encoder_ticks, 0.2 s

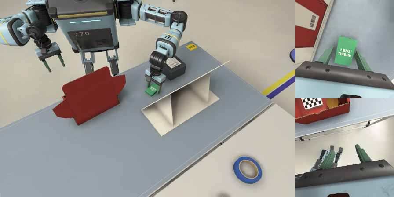R joints 125 53 -84 135 95 -89 57, 382 -181 154, 18 9 -98, 43 -90 0, 65. L joints 112 62 -96 102 89 -74 -12, 510 338 16, 9 -11 -99, -78 -62 0, 68. Torso joints 423. Base. Camera 1226 176 879, -60 11 -80, 17 99 0
3472,2650,1095,3585,3125,1033,2702,65,3324,2758,959,3210,3056,1203,1915,68,423,0,0,2048

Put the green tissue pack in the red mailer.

3471,2650,1094,3585,3125,1033,2702,65,3324,2758,959,3209,3056,1203,1915,40,423,0,0,2048
